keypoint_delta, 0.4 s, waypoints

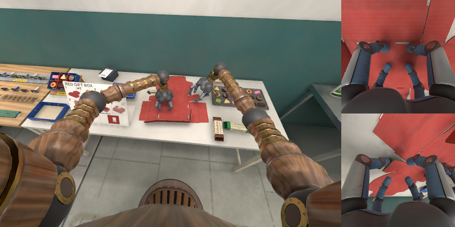R 204 777 722, -42 91 2, -91 -42 3, 70, tips 0 -45 179, 45 0 179, 0 45 179, -45 0 179. L -48 812 646, 0 100 0, -68 0 73, 70, tips 0 45 179, 45 0 179, 0 -45 179, -45 0 179. Base. Head 5 55. Camera 1683, 0 82 57, 100 0 0

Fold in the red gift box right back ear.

R495494502495499499504502499t500500500i500500500m500500500r500500500 L500516499497500503503499497t500500500i502501502m498497501r490502502 B500500500 E500500
